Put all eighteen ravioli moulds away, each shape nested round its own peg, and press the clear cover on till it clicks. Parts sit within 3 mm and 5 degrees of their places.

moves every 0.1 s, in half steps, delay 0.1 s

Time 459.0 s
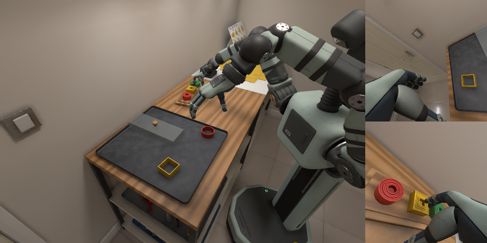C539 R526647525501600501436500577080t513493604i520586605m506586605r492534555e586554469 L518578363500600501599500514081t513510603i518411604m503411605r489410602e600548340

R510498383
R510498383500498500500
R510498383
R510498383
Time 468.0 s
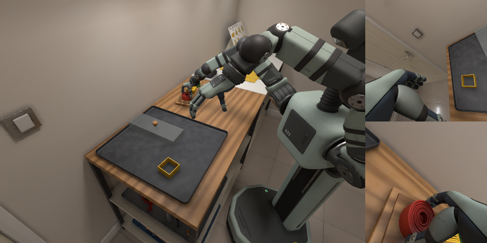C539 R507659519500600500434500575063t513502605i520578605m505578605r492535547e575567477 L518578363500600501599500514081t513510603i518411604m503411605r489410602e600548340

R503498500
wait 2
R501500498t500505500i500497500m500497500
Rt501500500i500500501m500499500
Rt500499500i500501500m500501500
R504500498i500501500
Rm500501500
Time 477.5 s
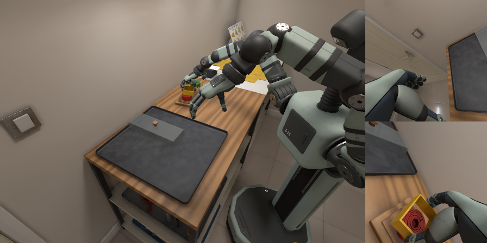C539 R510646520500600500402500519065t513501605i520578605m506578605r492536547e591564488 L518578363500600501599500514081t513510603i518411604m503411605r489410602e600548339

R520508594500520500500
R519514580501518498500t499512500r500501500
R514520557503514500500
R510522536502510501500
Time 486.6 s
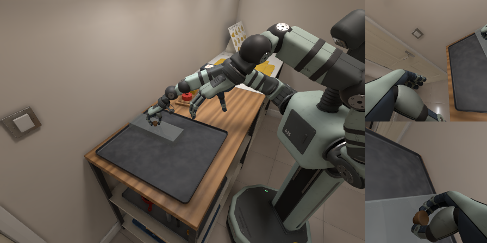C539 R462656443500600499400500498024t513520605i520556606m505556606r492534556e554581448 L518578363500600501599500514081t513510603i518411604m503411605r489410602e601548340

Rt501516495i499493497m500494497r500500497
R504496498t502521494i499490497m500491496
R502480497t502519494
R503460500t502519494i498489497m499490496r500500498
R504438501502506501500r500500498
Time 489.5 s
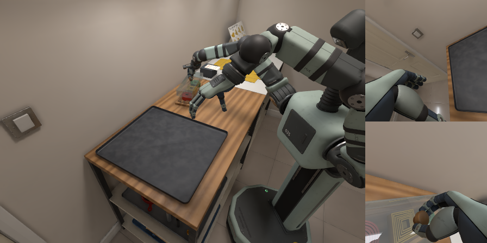C539 R514639540500600500477500597021t512522604i520555605m505555605r492536547e575566477 L518578363500600501599500514081t513510603i518411604m503411605r489410602e600548339

R506500505
hold
hold
hold
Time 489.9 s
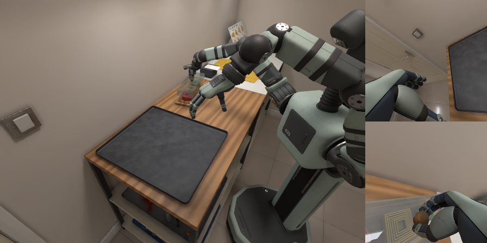C539 R515640543500600500479500598021t512522604i520555605m505555605r492536547e575567478 L518578363500600501599500514081t513510603i518411604m503411605r489410602e601548339

hold
R502496497
hold
hold
hold
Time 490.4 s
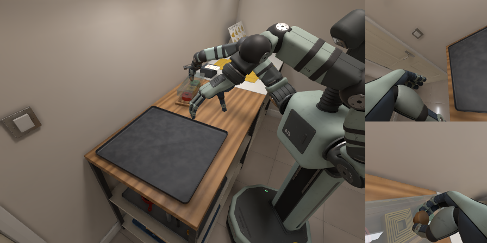C539 R515640543500600500479500598021t512522604i520555605m505555605r492536547e575567478 L518578363500600501599500514081t513510603i518411604m503411605r489410602e601548339

R502502494499500502500
R502510494
R504520495500500503500
R502526497
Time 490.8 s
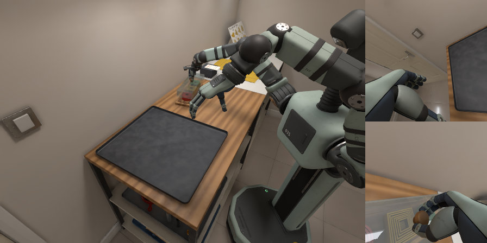C539 R515643542499600500479500598021t512522604i520555605m505555605r492536547e575568479 L518578363500600501599500514081t513510603i518411604m503411605r489410602e601548339

R502530497
R502528497
R502522497
R504514498
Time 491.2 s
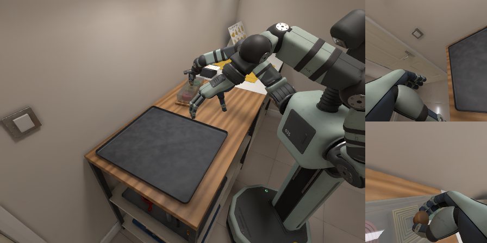C539 R515649542498600500479500598021t512522604i520555605m505555605r492536547e574570480 L518578363500600501599500514081t513510603i518411604m503411605r489410602e600548339

R504510498
R504508498
hold
R501498498
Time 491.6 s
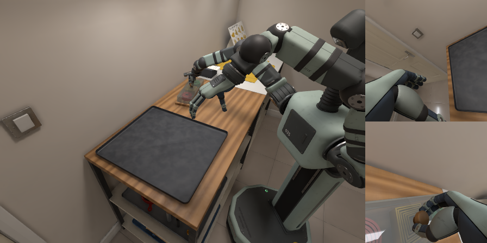C539 R515652542498600500479500598021t512522604i520555605m505555605r492536547e574571481 L518578363500600501599500514081t513510603i518411604m503411605r489410602e601548339

hold
hold
R504502498t501523492i499488496m500489496
R504510498t502528489i498485495m500486494
R502516497t503529488
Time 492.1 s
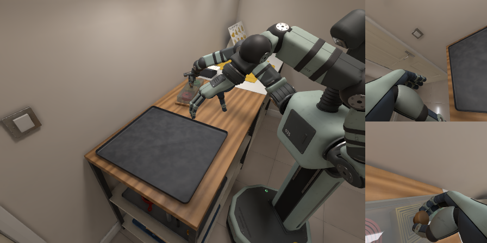C539 R515652542498600500479499598020t512522604i520555605m505555605r492536547e573572481 L518578363500600501599500514081t513510603i518411604m503411605r489410602e600548339

R502522497498500499500i498484495
R503526500
R503522500i498484494m500488495
R503524500
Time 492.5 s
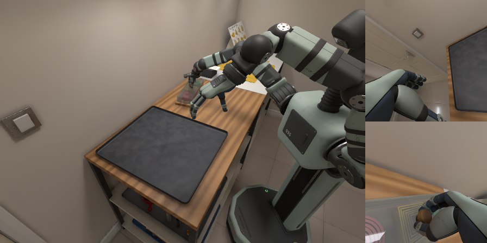C539 R515654542498600500479499598014t513526603i521553605m505552604r492536547e573573481 L518578362500600501599500514081t513510603i518411604m503411605r489410602e600548340

Rt503526489i497486495
hold
hold
R503532500
R503540500
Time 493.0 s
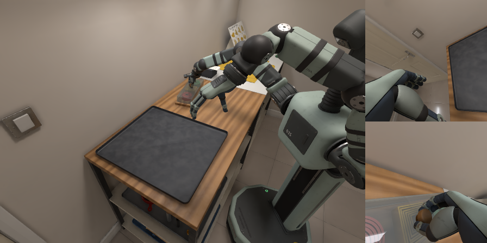C539 R515654542498600501479499598014t513526603i520553605m505552604r492536547e572573481 L518578362500600501599500514081t513510603i518411604m503411605r489410602e600549340

R502540501
R502540501
hold
hold
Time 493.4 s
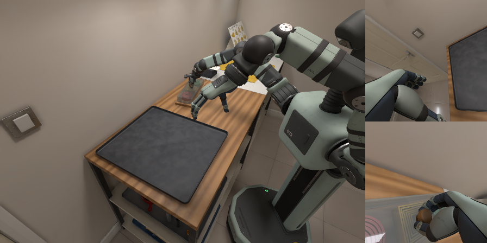C539 R515654542497600501479498598014t513526603i520553605m505552604r492536547e572574482 L519578362500600501599500514081t513510603i518411604m503411605r489410602e600549340

R502526501t503523491i498487496m499489495
R502510501t503521492i498488496m499490496
R502498501t502520493i498489497m500491496
R503486500t502519494
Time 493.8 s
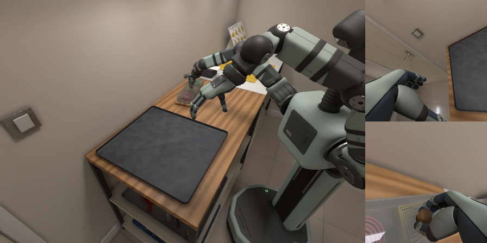C539 R515654542499600500479500598014t512526603i520553605m504552604r492536547e573573481 L518578363500600501599500514081t513510603i518411604m503411605r489410602e600549340

R503484500t502519494m500492497
Ri498490497m500493497
hold
Rt502519493
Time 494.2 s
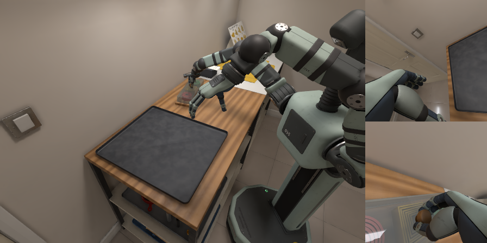C539 R515653542499600499479501598015t512525604i520554605m505552605r492536547e573572481 L518578363500600501599500514081t513510603i518411604m503411605r489410602e601548340

Rt502515496i499492498m500495498
R503490500t500505499i500497499m500498499
Rt500499500i500500499m500501500
Ri499500500
Rt500500499i499500500m500502500
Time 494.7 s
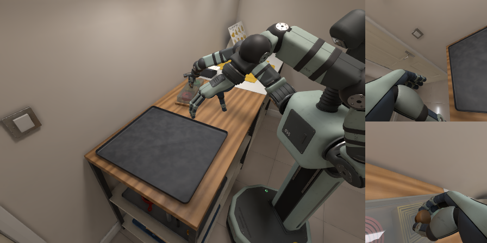C539 R515653542499600500479500598019t512522605i520556605m505552605r492536547e573572481 L518578363500600501599500514081t513510603i518411604m503411605r489410602e601548339

Ri499500500
R504492498t500499500i500502500m500503500
R504476498t500495500i500506499m500508500r500499502
R504458498t500490500i500510499m500513499r500499504
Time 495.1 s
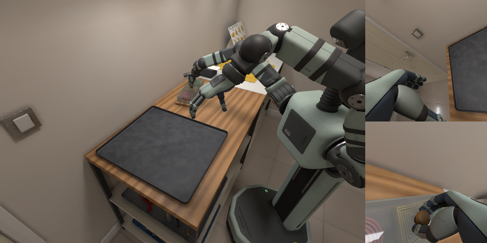C539 R515651542498600500479500598026t512520604i520559606m505558605r492536547e574571481 L518578363500600501599500514081t513510603i518411604m503411605r489410602e601548339

R504446495t500489500i500510499m500513499r500500505
R504440495t500493500i500506500m500507500r500499505
R506428495t500498500r500499504
R511420493m500499500r500499503
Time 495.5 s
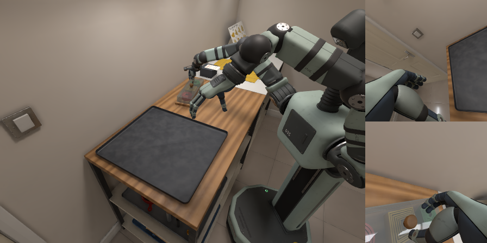C539 R515641542498600500479500598045t512510604i520568605m505569605r492534553e575568479 L518578363500600501599500514081t513510603i518411604m503411605r489410602e601548339

R525414484m500499500
R541420474r500500501
R558450464
R563486461
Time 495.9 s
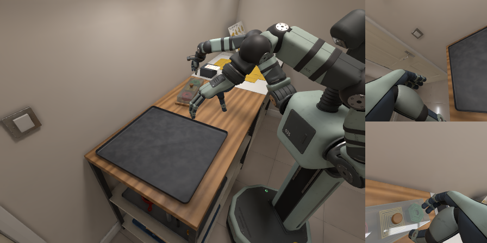C539 R522624537498600500479500598044t512511604i520568605m505568605r492534555e585556473 L518578363500600501599500514081t513510603i518411604m503411605r489410602e600548340

R552512469e543478503
R533522480
R515518491
hold
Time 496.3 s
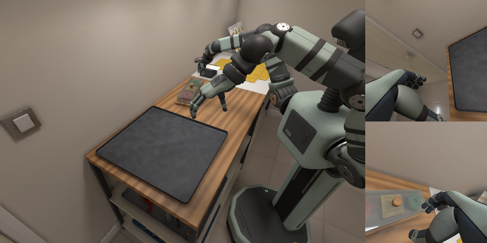C539 R530627533498600500479500598044t512511604i520568605m505568605r492534555e592553474 L518578363500600501599500514081t513510603i518411604m503411605r489410602e600548340

hold
hold
hold
hold
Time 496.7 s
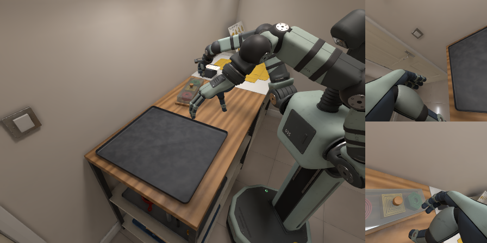C539 R530627533499600500479500598044t512511604i520568605m505568605r492534555e592553474 L518578363500600501599500514081t513510603i518411604m503411605r489410602e600548340

R502498497
hold
hold
hold
